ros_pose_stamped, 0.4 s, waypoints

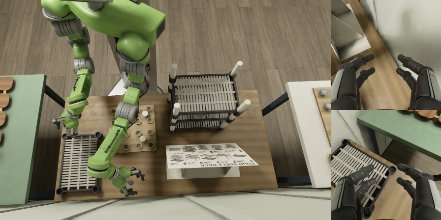R 504 -2 160, 59 -23 -78, -37 -93 0, 52, tips 18 -34 147, 18 34 146, -18 34 146, -18 -34 147. L 521 471 193, -5 59 -81, 100 9 0, 52, tips 18 34 147, 18 -34 146, -18 -34 146, -18 34 147. Base. Camera 462 572 1266, -29 -16 -94, -53 85 2
right_pose: {position: {x: 0.5036, y: -0.0020, z: 0.1602}, orientation: {x: 0.925, y: -0.179, z: 0.328, w: 0.062}}
right_gripper: {position: 0.0515}
right_thumb: {thumb_x: 0.0185, thumb_y: -0.0338, thumb_z: 0.1468}
right_index: {index_x: 0.0184, index_y: 0.0337, index_z: 0.1463}
right_middle: {middle_x: -0.0184, middle_y: 0.0336, middle_z: 0.1463}
right_ring: {ring_x: -0.0184, ring_y: -0.0338, ring_z: 0.1467}
left_pose: {position: {x: 0.5213, y: 0.4709, z: 0.1929}, orientation: {x: -0.643, y: -0.700, z: -0.208, w: 0.229}}
left_gripper: {position: 0.0517}
left_thumb: {thumb_x: 0.0184, thumb_y: 0.0339, thumb_z: 0.1467}
left_index: {index_x: 0.0184, index_y: -0.0338, index_z: 0.1465}
left_middle: {middle_x: -0.0184, middle_y: -0.0339, middle_z: 0.1465}
left_ring: {ring_x: -0.0184, ring_y: 0.0338, ring_z: 0.1465}
base: {forward: 0.0000, left: 0.0000, turn_left: 0.000}

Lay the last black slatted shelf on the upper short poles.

right_pose: {position: {x: 0.5077, y: -0.0121, z: 0.1547}, orientation: {x: 0.891, y: -0.374, z: 0.239, w: 0.098}}
right_gripper: {position: 0.0524}
right_thumb: {thumb_x: 0.0185, thumb_y: -0.0346, thumb_z: 0.1464}
right_index: {index_x: 0.0184, index_y: 0.0340, index_z: 0.1464}
right_middle: {middle_x: -0.0184, middle_y: 0.0339, middle_z: 0.1463}
right_ring: {ring_x: -0.0184, ring_y: -0.0337, ring_z: 0.1460}
left_pose: {position: {x: 0.5770, y: 0.4042, z: 0.1508}, orientation: {x: -0.687, y: -0.655, z: -0.228, w: 0.216}}
left_thumb: {thumb_x: 0.0184, thumb_y: 0.0335, thumb_z: 0.1462}
left_index: {index_x: 0.0184, index_y: -0.0340, index_z: 0.1462}
left_middle: {middle_x: -0.0184, middle_y: -0.0340, middle_z: 0.1462}
left_ring: {ring_x: -0.0184, ring_y: 0.0339, ring_z: 0.1462}
